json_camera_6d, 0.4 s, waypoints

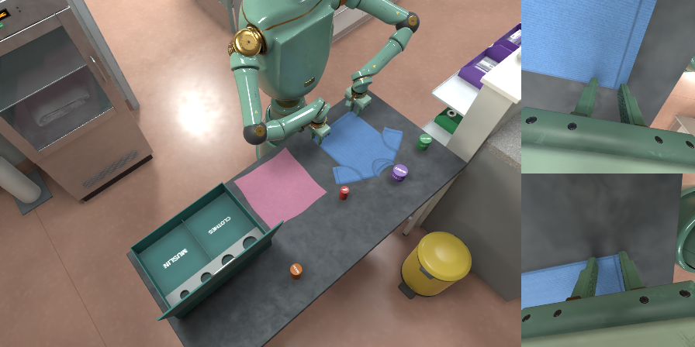R 246 -150 1667, 7 51 86, -63 -64 44, 32. L 433 -285 1732, 8 51 86, -63 -65 44, 31. Base. Camera 1398, -8 -50 -86
{"right": {"position": [0.246, -0.150, 1.667], "rotation": [-0.776, 0.569, -0.273, -0.627, -0.645, 0.438], "gripper": 0.032}, "left": {"position": [0.433, -0.285, 1.732], "rotation": [-0.777, 0.570, -0.269, -0.626, -0.646, 0.437], "gripper": 0.031}, "base": [0.000, 0.000, 0.000]}

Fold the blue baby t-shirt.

{"right": {"position": [0.245, -0.147, 1.672], "rotation": [-0.776, 0.568, -0.273, -0.627, -0.645, 0.437], "gripper": 0.029}, "left": {"position": [0.434, -0.284, 1.736], "rotation": [-0.777, 0.570, -0.269, -0.626, -0.646, 0.437], "gripper": 0.031}, "base": [0.000, 0.000, 0.000]}
